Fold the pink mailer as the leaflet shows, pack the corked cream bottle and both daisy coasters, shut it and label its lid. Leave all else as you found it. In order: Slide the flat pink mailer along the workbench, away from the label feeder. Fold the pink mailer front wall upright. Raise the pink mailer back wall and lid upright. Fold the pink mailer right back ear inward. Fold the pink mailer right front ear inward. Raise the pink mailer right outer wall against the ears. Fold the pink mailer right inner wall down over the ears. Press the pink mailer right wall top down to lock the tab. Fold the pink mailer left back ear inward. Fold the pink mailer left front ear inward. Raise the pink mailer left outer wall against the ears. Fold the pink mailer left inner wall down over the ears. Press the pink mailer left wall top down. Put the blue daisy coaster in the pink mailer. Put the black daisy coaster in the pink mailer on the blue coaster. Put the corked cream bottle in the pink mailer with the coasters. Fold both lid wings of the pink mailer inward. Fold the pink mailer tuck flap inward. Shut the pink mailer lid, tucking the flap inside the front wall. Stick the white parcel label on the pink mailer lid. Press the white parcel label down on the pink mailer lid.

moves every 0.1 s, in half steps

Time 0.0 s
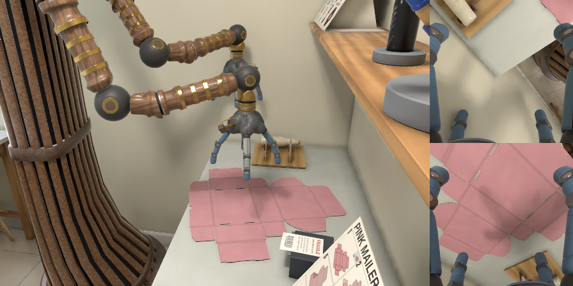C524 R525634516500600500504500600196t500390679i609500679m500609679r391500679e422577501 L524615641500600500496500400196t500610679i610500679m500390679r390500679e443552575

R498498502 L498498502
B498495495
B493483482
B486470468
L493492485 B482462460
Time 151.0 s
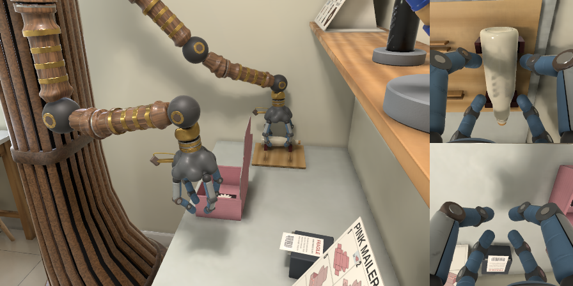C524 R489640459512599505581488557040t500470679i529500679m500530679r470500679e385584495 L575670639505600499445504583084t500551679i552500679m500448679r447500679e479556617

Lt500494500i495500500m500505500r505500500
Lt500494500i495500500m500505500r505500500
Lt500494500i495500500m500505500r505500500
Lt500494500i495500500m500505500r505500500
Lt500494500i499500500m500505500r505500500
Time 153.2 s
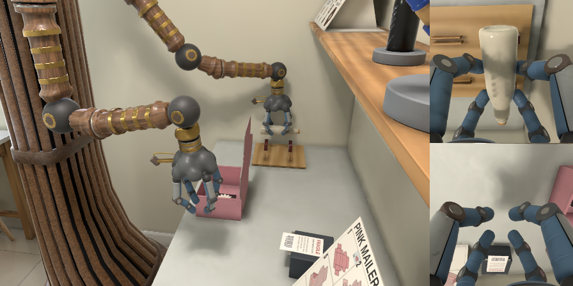C524 R489640459512599505581488557040t500470679i529500679m500530679r470500679e385584495 L573654638506600499445504583058t500539679i542498678m502462678r463502678e470563610

L490466492i481506493m496521491r518495492
hold
L498498500
hold
Rt500502500i498500500m500498500r503500500 L494496498i481507493m495521491r518494492
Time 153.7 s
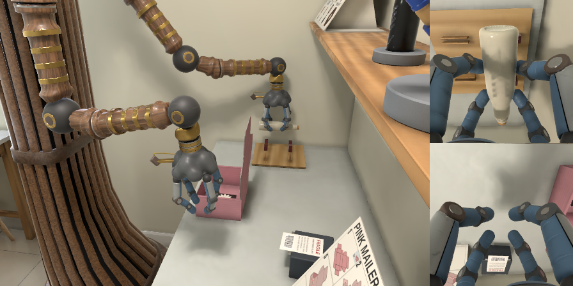C524 R489640459512599505581488557040t500470679i529500679m500530679r470500679e385584495 L572650637505600499445504583058t500539679i543498678m502462678r463501678e469564609

Rt500505498i494500498m500494498r506500497 L479496487500492500500
Rt500502500i498500500m500498500r502500500 L463496476500482502500
Rt500505498i494500497m500494497r507500497 L446496464498472502500
Rt500509496i488500494m500488494r513500494 L436496457496468502500i481507493m494521491r518493492
Rt500499501i502500501m500501501r499500501 L432498453498466502500
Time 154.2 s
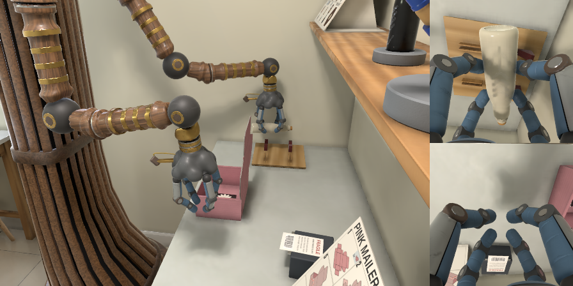C524 R489640459512599505581488557026t500477677i522500676m500523676r478500676e385584495 L561649629505600499430504571058t500539679i543498678m502462678r463501678e457571605

Rt500496502i505500503 L434496453498466504500
L434496453496466504500i481508493m493521491
L434498453496466504500
L432498455496466504500
L434498455496466502500
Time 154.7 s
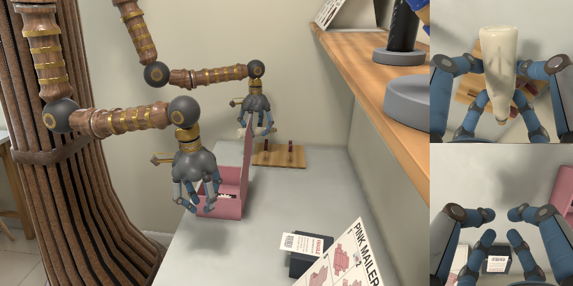C524 R489640459512599505581488557034t500473679i527500679m500527679r474500679e385584495 L543649616503600498410504544058t500539679i543498678m501462678r463501678e437579604

L434498455496466504500i481509493m492521491r518492492
L432498455496466504500
L434498453496466504500
L434498453496466504500
L434498453496466504500
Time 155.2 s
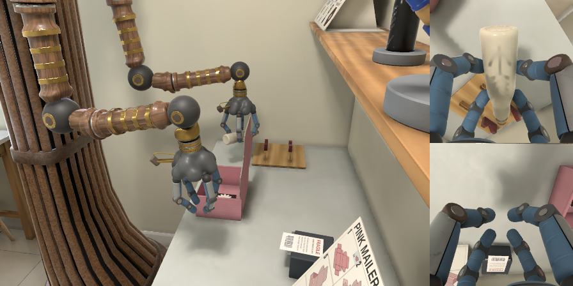C524 R489640459512599505581488557034t500473679i527500679m500527679r473500679e385584495 L525648603502600497401502512058t500539679i543499678m501462678r463501678e419583612

L434498453496464504500
L436498449496464502500i481510493m491521491r518491492
L439498441496466502500
L448500424496468504500
L460500410498470504500
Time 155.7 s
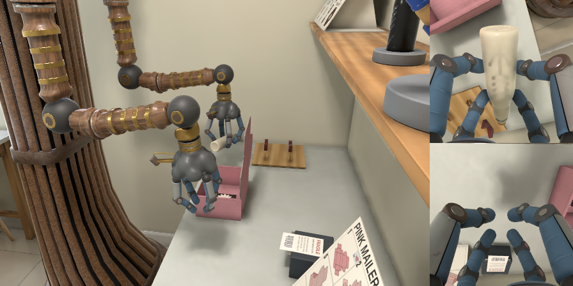C524 R489640459512599505581488557034t500473679i527500679m500527679r473500679e385584495 L508648587501600495403500478058t500539679i543499678m501462678r463501678e408584621

L475502401498476504500
L489502396498480504500
L495502396498482502500
L497502396498484502500i481511493m490521491r518490492
L497500398498484502500
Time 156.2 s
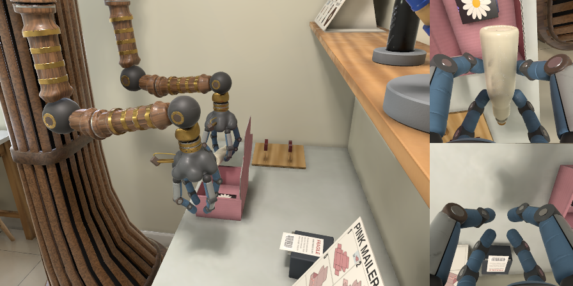C524 R489640459512599505581488557034t500473679i527500679m500527679r473500679e385584495 L505649558500600495409498458058t500539679i543499678m501462678r463501678e413584612

L497500400498484502500
L497504400500484500500
L500508404500486500500
L503528426498490500500t500485493i481511492m489521490e524488447
L510548451498494500500
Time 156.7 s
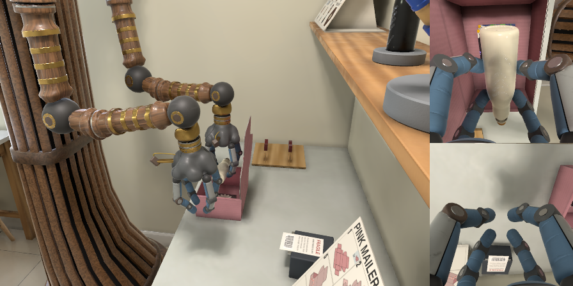C524 R489640459512599505581488557034t500473679i527500679m500527679r473500679e385584495 L505653532499600496416497446058t500539679i543499678m501462678r463501678e422581597

L507560476
L506562494m488521491
L502560502r519489492
L500552504
L498536504
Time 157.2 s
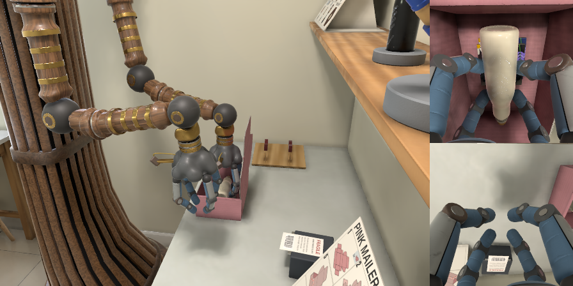C524 R489640459512599505581488557034t500473679i527500679m500527679r473500679e385584495 L507669528498600496417496445058t500539678i543499678m501462678r463501678e425580592

L498520504
hold
L498500502i482512493r519489491
hold
hold
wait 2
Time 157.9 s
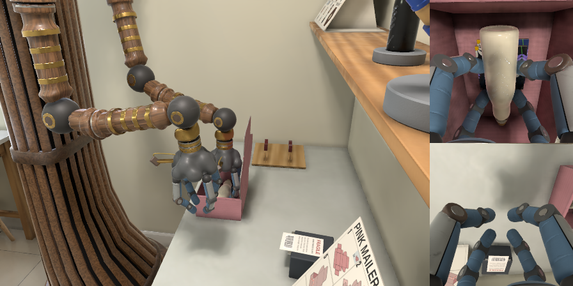C524 R489640459512599505581488557034t500473679i527500679m500527679r473500679e385584495 L507673528499600495417497445058t500539678i542499678m501462678r463501678e425580592

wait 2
R498496504
hold
R498498502
hold
Lt500492497i491504497m496511496r510496496
Lt500501500i499500500m500501500r501500500
Li501500500m500499500r499500500
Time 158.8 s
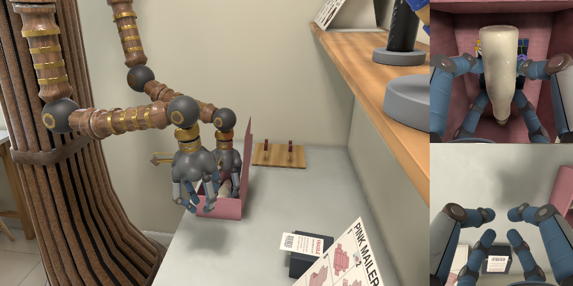C524 R489640459512599505581488557034t500473679i527500679m500527679r473500679e385584495 L507673528499600495417497445060t500540678i544498678m502461678r462502678e425580592

Lt500502500i501501500m499498500r498499500
Lt500502500i502501500m499498500r498499500
Lt500502500i502501500m499497500r497499500
Lt500509500i509501500m499490500r490499501
Lt500512500i512502500m499489500r488499501
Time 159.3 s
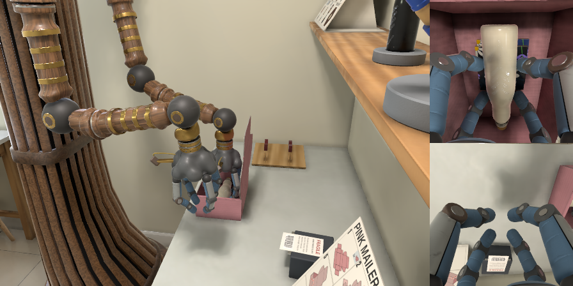C524 R489640459512599505581488557034t500473679i527500679m500527679r473500679e385584495 L507673528499600495417496445073t500547679i550499679m501455679r456501678e425580592

Lt500510500i510502500
Lt500504500i503501500r494500500
Li497500500m500498500r497500500
Lt500499500
L498490502
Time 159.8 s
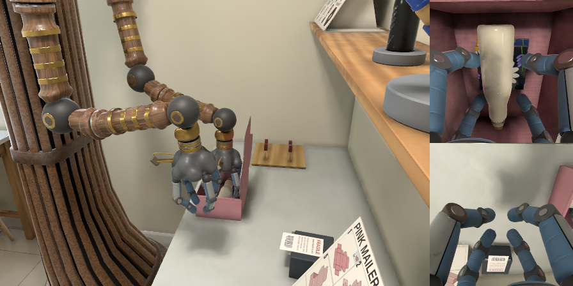C524 R489640459512599505581488557034t500473679i527500679m500527679r473500679e385584495 L507673528499600495417496445086t500553679i554500679m500448679r448500679e425580592

L498474502
L498456502
L498442504
L498434504
L498432502
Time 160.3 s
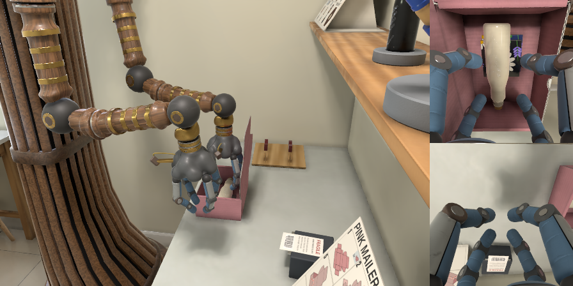C524 R489640459512599505581488557034t500473679i527500679m500527679r473500679e385584495 L507661528499600495416497445086t500553679i553500679m500448679r448500679e423580594

L496440510500516498500t500495500i495500500m500505500r505500500
L493454528498542496500t500489500i489500500m500511500r511500500
L492462542498560494500t500488500i488500500m500511500r512500500
L490464547498566492500t500488500i488500500m500512500r512500500
L490466547498566492500t500488500i488500500m500512500r512500500
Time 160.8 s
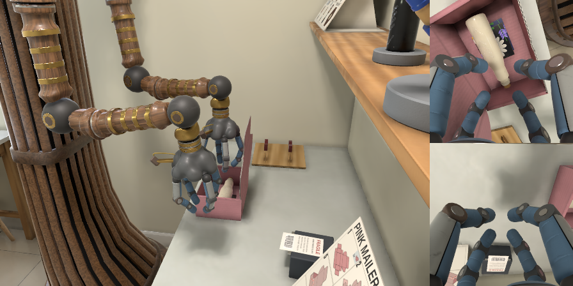C524 R489640459512599505581488557034t500473679i527500679m500527679r473500679e385584495 L505647536502600493401501483063t500541679i542500679m500458679r459500679e419582602

L492466544500566494500t500488500i488500500m500512500r512500500
L496466544500564494500t500495500i495500500m500505500r505500500
L498468544498564494500t500496498i492500497m500507497r508500497
R502494506500492500500 L502470542498566494500t500498500i498500500m500502500r502500500
R509488512500474498500 L504472542500566494500t500498499i497500499m500503499r503500499
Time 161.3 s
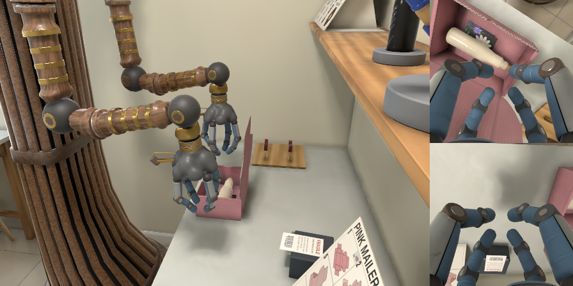C524 R489639460511599506578488561034t500473679i527500679m500527679r473500679e385584495 L505637548503599488414508551040t500529678i530500678m500470678r471500678e415584610

R515480519498456498500 L508472542500564492500t500494498i491500497m500509497r509500497
R519474523498442498500 L510474542500564492500t500488494i482500491m500518491r518500491
R521470525498434496500 L512476539500566494500t500499501i499500501m500501501r500500501
R523470527498432496500 L514478539500566494500t500501501i500500501m500500501r500500501
R523470529500432498500 L516478539500564494500t500507504i509500506m500490506r490500506
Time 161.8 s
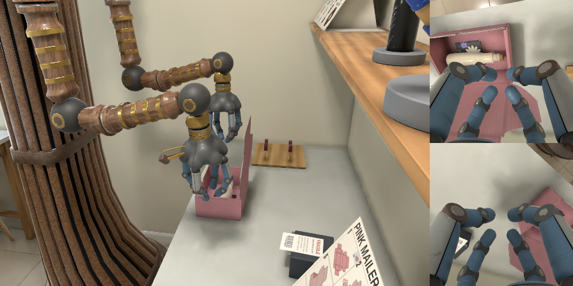C524 R495632466510599510530487595034t500473679i527500679m500527679r473500679e391584494 L508631559501599486462514591028t500525677i523500676m500477676r477500676e414584612

R523470527500432498500 L516476539500564494500t500500501i499500500m500500501r501500500
R523470527498434496500 L518476537500566494500t500494497i491500496m500508496r509500496
R523470527498434496500 L518478539502566494500t500501501i503500501m500498501r498500501
R527470529498432496500 L520478535502566492500
R534472532498432496500 L521480531500566492500r492500504
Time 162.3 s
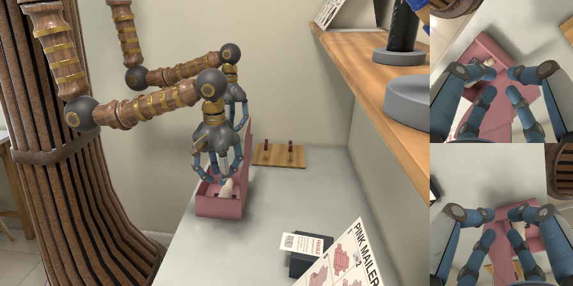C524 R502625473505599513472489595034t500473679i527500679m500527679r473500679e402582494 L513625569499599486519514597030t500526678i524500677m500476677r477500677e418583610

R548478542500442498500 L531482523500564494500
R566486549500458498500 L542486508500564494500e544490462
R572494549500474498500 L558490491500566492500
R560500539500486500500 L571494475500566492500
R537500524 L569496471500558492500
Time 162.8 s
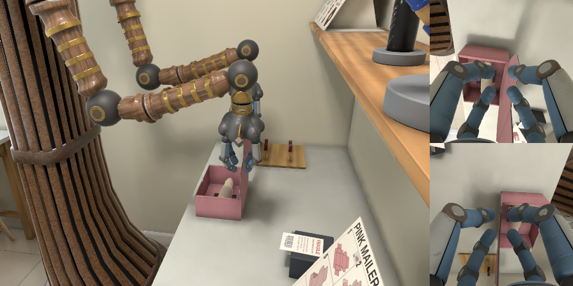C524 R519622485501599514439490579034t500473679i527500679m500527679r473500679e418578493 L528622569496599486574513567035t500527679i527500679m500473679r473500679e432580600

R515498511500500498500 L555496473500546492500
L533496484500530494500
L510496494
hold
hold
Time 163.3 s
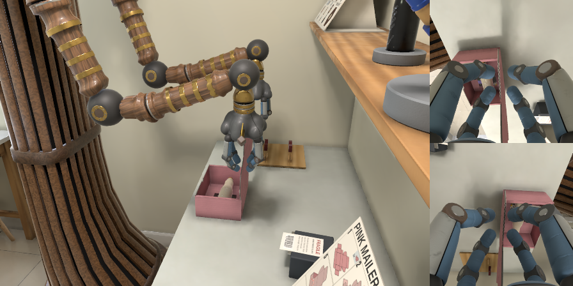C524 R521622487502599514439490578034t500473679i527500679m500527679r473500679e419578494 L536622565496599487588510547035t500527679i527500679m500473679r473500679e440577596

hold
hold
hold
R498498498
hold
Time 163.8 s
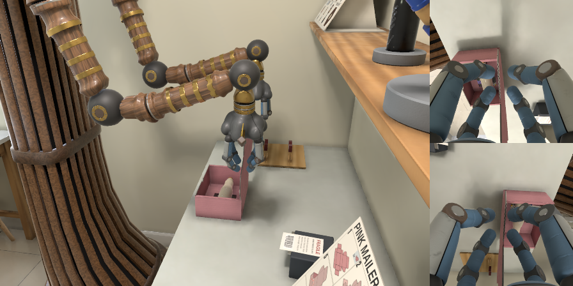C524 R521622486502599514439490579034t500473679i527500679m500527679r473500679e419578494 L536622565496599487588510547035t500527679i527500679m500473679r473500679e439577596

hold
L498500502
hold
R498502500 L498502500t500499500r501500500
R496516500 L498516500i499500500r500499500
R496530502t500502500i498500500m500498500r502500500 L496530502500502500500t500497500i498500500m500502500r502500500
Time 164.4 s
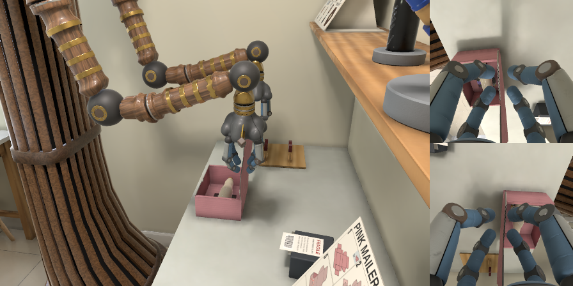C524 R521624486502599514439490579034t500473679i527500679m500527679r473500679e419578494 L536624565496599487588510547034t500527679i527500679m500473679r474500679e439577596

R496532502t500504499i494500498m500495498r506500498 L496530502t500497499i496500499m500504499r504500498
R496528502t500502500i498500500m500498500r502500500 L498526500t500492496i489500495m500511495r512500494
R498524500t500503498i496500498m500496498r504500498 L498524500t500498500i497500500m500503500r502500500
R498520500t500509496i488500494m500487494r512500494 L498522500t500495498i493500497m500506497r507500497
R498516502t500516491i477500487m500477487r523500487 L498516500t500491495i487500493m500513493r513500493
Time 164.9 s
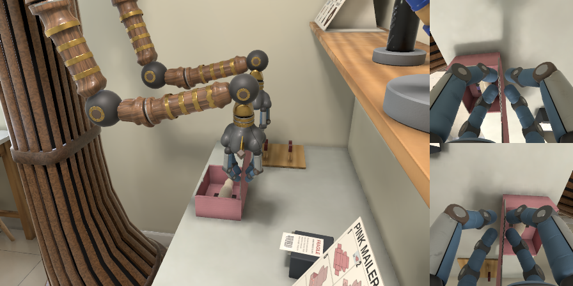C524 R520632486501599514439490579023t500478677i521500677m500521677r479500677e417578494 L536632565496599487588510546022t500521678i521500677m500480677r480500677e438577597

R498512502t500516491i477500486m500477486r523500486 L498512502t500486493i481500489m500519489r520500489
Rt500513493i481500488m500482488r519500488 Lt500484491i478500486m500523486r523500486
Rt500509494 Lt500487492i479501486m500520486r522499485
Rt500511493i481500487m499481487r520502487
hold
L498500500
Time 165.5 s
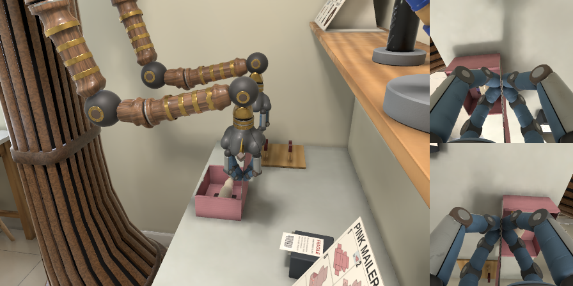C524 R520633487502599514439490578005t500487673i512501672m501511672r489499672e417579494 L536633565496599487588510546004t500512673i512499672m500489672r488501673e438578597

R498502500500504500500i481499487 L498500500500498500500r521498485
R494502500500516500500 L494500502500484498500
R490502500500532500500 L490500502500468498500
R484502503500546498500 L484500505500452500500
R482502505500556498500 L482500503500442500500
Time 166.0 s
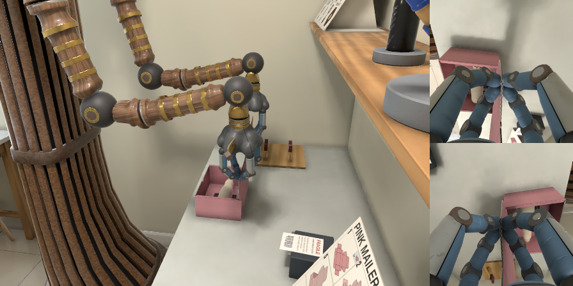C524 R518633487506599513463490592005t500487673i512500672m502512672r489499672e414580495 L534633565500599486571510569004t500512673i512500672m502488672r489501672e434579599

R480502507500562500500r518502487 L480500503500438500500
R480502509500562500500 L478502501500436500500i480500486m497520486r519499486
R478502511498562500500i480501487m495480487 L476502499500436500500
R477502515498562500500 L472502497500436498500
R477502519500562500500 L472502493500436498500i480499486m494520486r518500487
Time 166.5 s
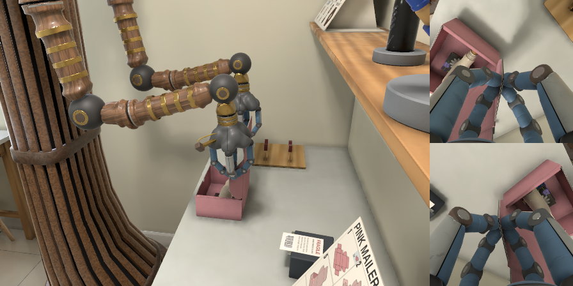C524 R513633490511599507519490598006t500487673i512499672m504512672r491500671e404582497 L527633565508599489520510598005t500512673i512500672m504488672r490500672e425582603

R479502521500564500500i480502486m493480486r516500488 L471502489500436500500
R481502525500564500500 L473502485500436500500
R483502529500562500500 L473500481500436500500
R486502533500562500500 L475500473500434500500
R490502539500560500500 L477500469500436500500i480497486m493521486r517500488
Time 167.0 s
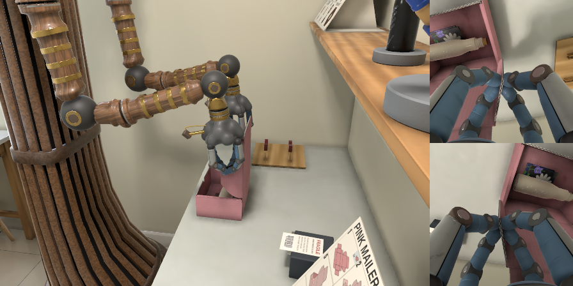C524 R509633498514599500571490570005t500487673i512499672m503511672r490499672e397583498 L521633559513599495460510591005t500512673i512500672m503488672r490500672e419583606

R496502536500550500500 L480500467498448500500
R498502532500538498500 L487500473498462498500
R491506522500520490500 L483504485498480492500
R479512513497506482500 L478510499497494484500
R466518508495502474500 L468516505495500474500
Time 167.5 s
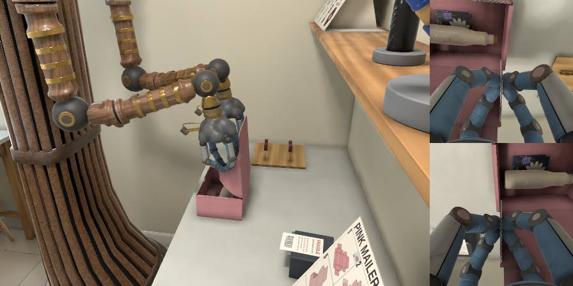C524 R507634503523597495584483552004t500487673i511500672m501511672r489498672e391584499 L516635555523597497441516579004t500512673i512500672m501489672r490501672e414584610

R462524508495500470500 L462522508495502468500e438504587
R462526508494500466500 L462524508494502466500e442498593
R466528508494500466500 L468526507492502466500e448494591
R470532505494500466500t501511493i481502487m495482487r518503488e403488479 L470528505492500466500t501488492m495520486r519498487
R472534505494500466500 L472530505492500466500
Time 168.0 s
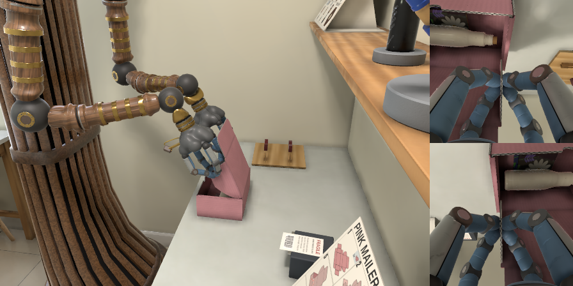C524 R498641505551585489575462554004t500487673i511500672m501511672r489498672e363583495 L508641556552585492450539577004t500512673i511500672m501489672r489501672e399583634

R472536505494500466500 L472532505492500466500
R474536505492500464500 L474532505494502466500
R474538503492500464500 L476532505494502466500
R476538503494500466500 L476534503493500468500
R480532503497500472500 L480528501495500474500
